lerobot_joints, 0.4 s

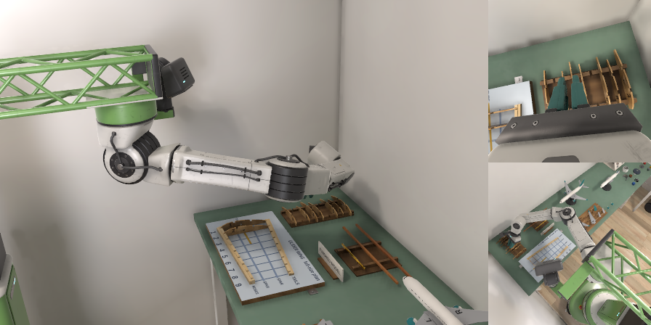R joints 30 82 -106 75 -62 49 -58, 882 220 79, 2 58 -81, 100 -4 0, 13. Torso joints 389. Base. Camera 282 -1172 841, 25 89 -39, 96 -29 -5
{"j1.pos": 30.5, "j2.pos": 82.5, "j3.pos": -106.3, "j4.pos": 74.8, "j5.pos": -61.8, "j6.pos": 48.7, "j7.pos": -57.7, "grip.pos": 14, "t1.pos": 389.1, "forward.pos": 0.0, "left.pos": 0.0, "turn_left.pos": 0.0}

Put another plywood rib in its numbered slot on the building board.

{"j1.pos": 29.2, "j2.pos": 79.6, "j3.pos": -106.2, "j4.pos": 70.8, "j5.pos": -61.3, "j6.pos": 49.8, "j7.pos": -63.6, "grip.pos": 14, "t1.pos": 389.4, "forward.pos": 0.1, "left.pos": -0.1, "turn_left.pos": 0.0}
